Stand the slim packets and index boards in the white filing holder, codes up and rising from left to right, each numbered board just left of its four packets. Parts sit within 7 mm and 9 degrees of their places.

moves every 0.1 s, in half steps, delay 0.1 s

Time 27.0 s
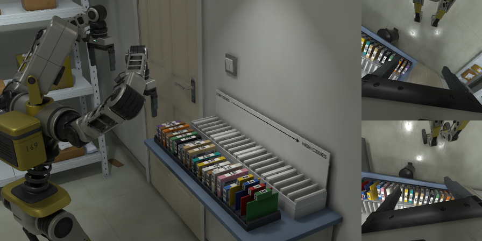C525 R458654610500600500424500565110e454615539 L415629669500600500424500565110e354604694

hold
R500494500 L500494500
R500480500e500482500 L500480500e500482500
R500464500e500464500 L500464500e500464500
R500454500e500454500 L500454500e500454500
R500454500e500456500 L500454500e499456498
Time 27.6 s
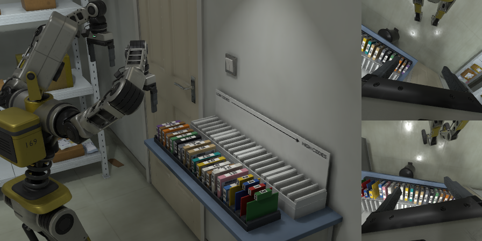C525 R458648610500600500424500565110e454611540 L415623669500600500424500565110e355600694

R500460500e500460500 L500460500e500458500
R500476500e501470498 L500476500e499470504
hold
hold
hold
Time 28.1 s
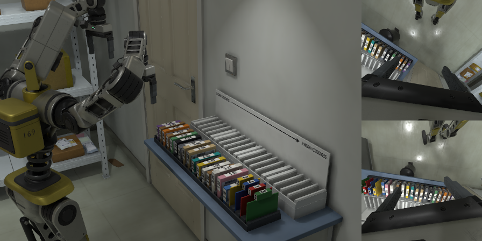C525 R458642610500600500424500565110e454602539 L415616669500600500424500565110e354592695

L500498500
hold
hold
R499500502502502501500
R493502506505506505500
R489502511511512510500
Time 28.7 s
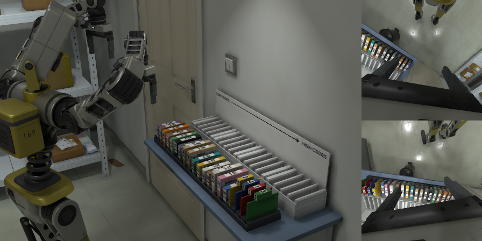C525 R457642610498600502425498566110e455603539 L415616669500600500424500565110e354592694

R484502519516516512500e497506490
R480502526519520518500e494506487
R475498531523526523500e496512486
R473494536526532528500e500520484
R470488541528536534500e499522480
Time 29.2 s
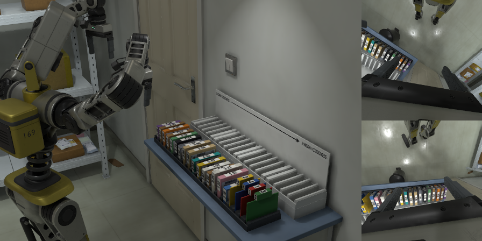C525 R451641618482596522444472578110e454606536 L415616669500600500424500565110e354592694

R467480546530540542500e499524480
R466470553532544549500e501528479
R471458555532548556500e503532479
R475444554532550564500e503536479
R482432555530552575500e503538479
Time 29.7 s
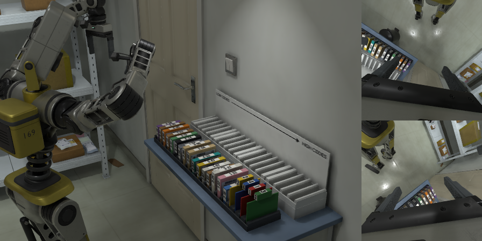C525 R443632632459569560503436576110e454613530 L415616669500600500424500565110e354592694

R493422552529550583500e506540482
R506414546527548592500e506542484
R521408540523546601500e509544487
R538408533521544610500e510546491
R555416527518538620500e513546494
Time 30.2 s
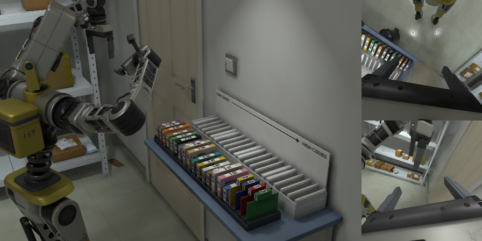C525 R445611643456518588577457548110e455622527 L415616669500600500424500565110e354592694

R570428521515532624500e515542500
R583444517514526629500e517544502
R593466514511522634500e519542509
R597492515509518634500
R594520518507514635500
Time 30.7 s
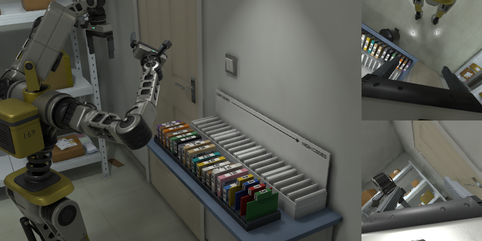C525 R466596648492472596576561524110e459633527 L415616669500600500424500565110e354592694

R586546520503512634500
R574568521500512632500
R561588521497516627500
R546604517493518622500
R530616511488520617500
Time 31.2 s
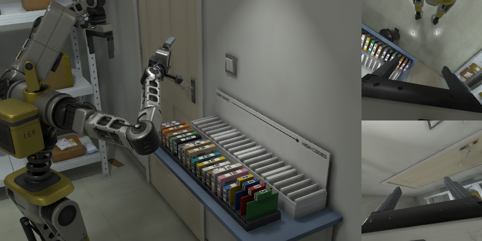C525 R487616654535495593460589520110e466642534 L415616669500600500424500565110e354592694

R513618503483524608500e519508524
R498616492479530599500e517498524 Le499496502
R488612480475532592500e512496522
R479610466471538591500e514494521 Le499500498
R470598456469538577500e510492520
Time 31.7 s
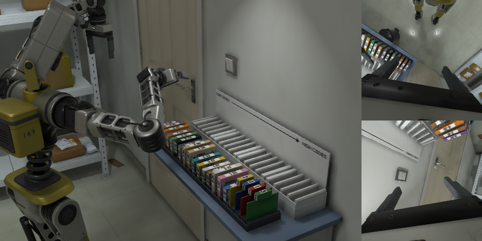C525 R486647651540550577409529528110e471642540 L415616669500600500424500565110e354591695

R466580449467536563500e509490516
R463568446466534557500e508488514 Le498496501
R462554444465532549500e507488512 Le501506498
R464542441467530540500e505490509
R465532441468528534500e503486510
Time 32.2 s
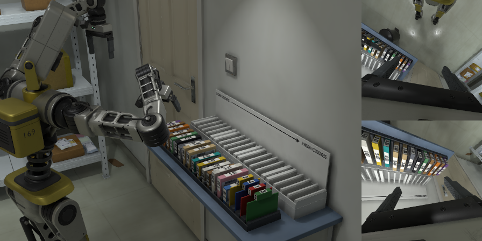C525 R476664636525586545416497554110e472639543 L415616669500600500424500565110e354592694

R468524442468526527500
R471516448471522522500
R475512455474518517500
R479508462479516514500
R483504469482512511500e501490502
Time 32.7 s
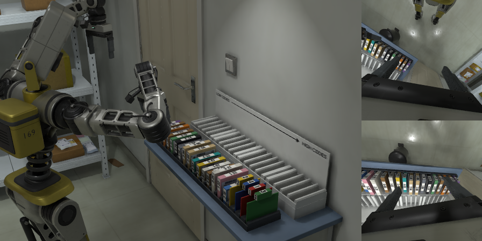C525 R469669622513598517429497570110e473637545 L415616669500600500424500565110e354592694

R489502476488508507500e498488499
R494500485491506505500
R496500493
R499500498
hold
